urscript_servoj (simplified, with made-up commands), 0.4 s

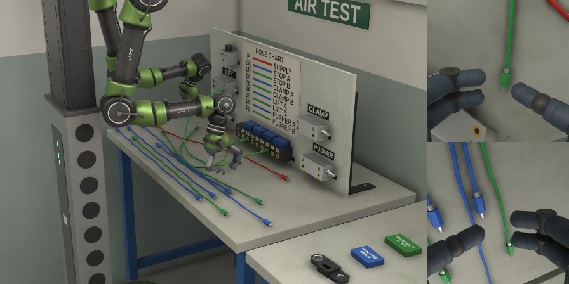R joints 13 -23 117 -11 -112 -12, 313 -300 926, 33 -12 -94, 94 1 33, 24, tips 0 -21 129, 12 20 131, -12 20 131. L joints 4 5 91 -30 -110 -58, 481 293 926, 15 -5 -99, -64 75 -14, 24, tips 0 22 130, 12 -20 131, -12 -20 131. Torso joints 791. Base. Camera -658 -2025 1776, 44 83 -35, 88 -47 -1
right: servoj([0.2272, -0.4055, 2.0429, -0.1875, -1.9630, -0.2172])
right: rq_move(207)
right: set_thumb([0.000, -0.021, 0.129])
right: set_index([0.012, 0.020, 0.131])
right: set_middle([-0.012, 0.020, 0.131])
left: servoj([0.0745, 0.0791, 1.5851, -0.5172, -1.9139, -1.0206])
left: rq_move(206)
left: set_thumb([0.000, 0.022, 0.130])
left: set_index([0.012, -0.020, 0.131])
left: set_middle([-0.012, -0.020, 0.131])
set_torso([0.791])
set_base([0.000, 0.000, 0.0000])

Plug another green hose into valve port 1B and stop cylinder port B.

right: servoj([0.2263, -0.4044, 2.0417, -0.1875, -1.9636, -0.2164])
right: set_middle([-0.012, 0.021, 0.130])
left: servoj([0.1478, 0.1356, 1.3835, -0.4566, -1.7472, -1.0052])
left: set_thumb([0.000, 0.021, 0.130])
left: set_middle([-0.012, -0.021, 0.132])
set_base([0.000, 0.000, -0.0001])
